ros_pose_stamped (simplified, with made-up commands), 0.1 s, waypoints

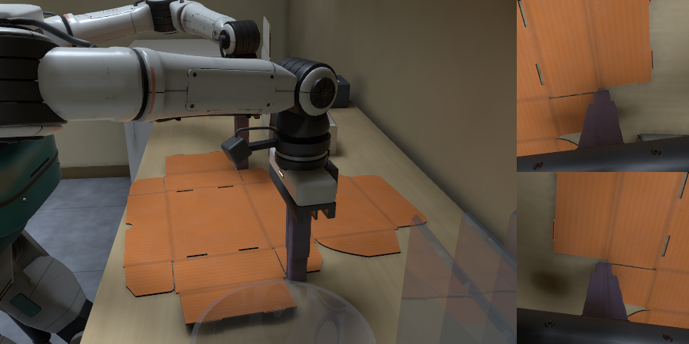R 572 -248 12, 0 0 -100, -20 98 0, 0. L 497 128 12, 0 1 -100, -20 98 1, 0. Base. Camera 503 -768 401, 3 91 -41, 100 -3 0
right_pose: {position: {x: 0.5722, y: -0.2475, z: 0.0121}, orientation: {x: -0.098, y: 0.995, z: -0.002, w: 0.002}}
right_gripper: {position: 0.0000}
left_pose: {position: {x: 0.4969, y: 0.1284, z: 0.0122}, orientation: {x: 0.100, y: -0.995, z: -0.003, w: 0.001}}
left_gripper: {position: 0.0000}
base: {forward: 0.0000, left: 0.0000, turn_left: 0.000}

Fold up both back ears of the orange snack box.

right_pose: {position: {x: 0.5719, y: -0.2375, z: 0.0395}, orientation: {x: -0.095, y: 0.995, z: 0.002, w: -0.001}}
left_pose: {position: {x: 0.5000, y: 0.1174, z: 0.0391}, orientation: {x: 0.098, y: -0.995, z: 0.000, w: 0.000}}
base: {forward: 0.0006, left: 0.0000, turn_left: 0.000}
